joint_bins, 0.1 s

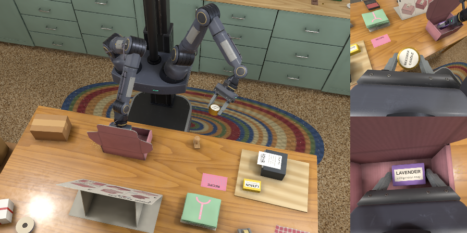R joints -54 69 -51 96 63 14 152, 584 -36 23, 53 0 -85, 0 -100 0, 96. L joints 22 3 -34 105 47 63 66, 391 433 228, 65 -41 -64, -53 -85 0, 56. Torso joints 440. Base. Camera 1435 476 1627, -56 -13 -82, -22 98 -1

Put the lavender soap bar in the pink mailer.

123 126 122 130 126 133 131 222 123 128 132 133 130 118 134 123 128 128 128 128
